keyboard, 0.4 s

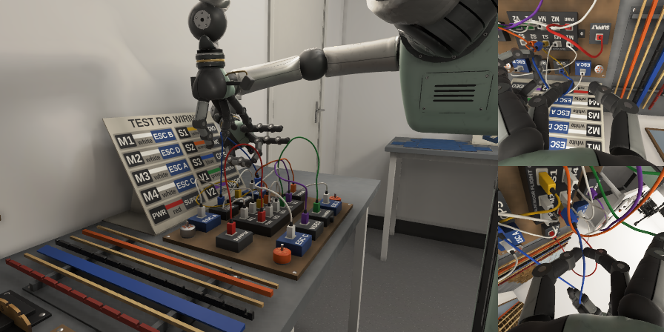R 2 157 780, 33 47 -81, 82 -57 0, 0, tips 0 -7 142, 23 103 129, 0 10 144, -23 104 128. L -71 91 696, 4 100 7, -54 8 -83, 22, tips 0 22 145, 23 -103 129, 0 -18 146, -23 -100 131. Base. Camera 317, 0 21 98, 100 0 0

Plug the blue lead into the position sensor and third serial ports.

L> z21 index 0 -1 -1 middle 0 -29 6 ring 0 -2 -3
